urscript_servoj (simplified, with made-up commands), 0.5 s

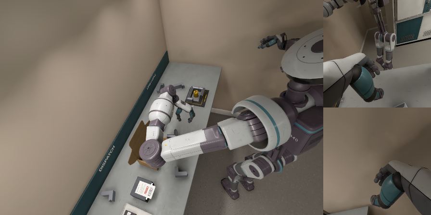R joints 45 94 -47 132 21 -49 149, 612 -437 369, 72 44 -54, 53 -85 0, 42, tips 22 27 153, 34 90 154, 9 89 154. L joints 51 73 -52 115 110 -95 -75, 395 368 181, -18 19 -97, 48 87 8, 47, tips 21 -24 153, 34 -92 154, 9 -92 154. Torso joints 564. Base. Camera -244 632 1204, 63 -12 -77, -38 -91 -17
right: servoj([0.7839, 1.6398, -0.8201, 2.2977, 0.3697, -0.8624, 2.6073])
right: rq_move(164)
right: set_thumb([0.022, 0.027, 0.153])
right: set_index([0.034, 0.090, 0.154])
right: set_middle([0.009, 0.089, 0.154])
left: servoj([0.8975, 1.2746, -0.9114, 2.0064, 1.9217, -1.6585, -1.3019])
left: rq_move(153)
left: set_thumb([0.021, -0.024, 0.153])
left: set_index([0.034, -0.092, 0.154])
left: set_middle([0.009, -0.092, 0.154])
set_torso([0.564])
set_base([0.000, 0.000, 0.0000])

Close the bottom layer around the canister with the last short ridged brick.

right: servoj([0.7844, 1.6408, -0.8198, 2.2985, 0.3691, -0.8624, 2.6083])
right: set_thumb([0.021, 0.026, 0.153])
right: set_index([0.034, 0.089, 0.154])
right: set_middle([0.009, 0.090, 0.154])
left: servoj([0.8708, 1.2781, -0.9704, 2.0316, 1.8063, -1.7113, -1.6706])
left: rq_move(154)
set_base([0.000, 0.000, 0.0002])
